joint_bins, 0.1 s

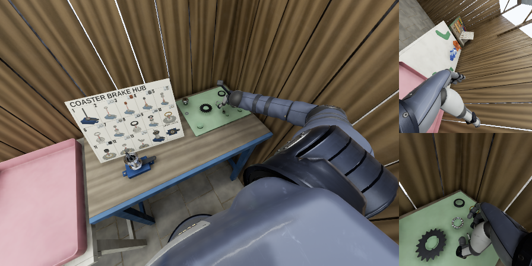R joints 12 65 -31 90 18 -50 118, 549 -528 918, 48 17 -86, 34 -94 0, 32, tips 16 15 108, 16 79 109, 6 43 74, -10 40 66, -22 39 59. L joints 28 16 24 143 -5 -95 114, 477 443 1339, 100 1 7, -2 -92 40, 96, tips 15 12 123, 21 -106 124, 4 -106 125, -13 -107 122, -28 -104 102. Torso joints 817. Base. Head -36 55. Camera 109 -43 1518, 47 -34 -82, -59 -80 0

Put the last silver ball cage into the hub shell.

129 128 129 124 131 130 126 86 128 128 128 128 128 128 128 128 128 128 128 128 128 128 128 128 128 128 128 128 128 128 255 128 128 128 128 128 128 128 128 128 128 128 128 128 128 128 128 128 128 128 128 128
